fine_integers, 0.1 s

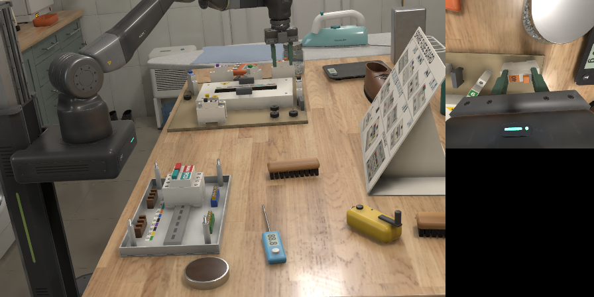R 629 484 929, 0 -1 -100, 99 13 0, 44. Base. Camera 652 -1546 1460, -12 92 -38, 99 9 -10
62916,48423,92916,20697,23586,-85,4399,0,0,0

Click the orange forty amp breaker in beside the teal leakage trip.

62961,48481,94171,20697,23603,-75,3405,-1,13,1
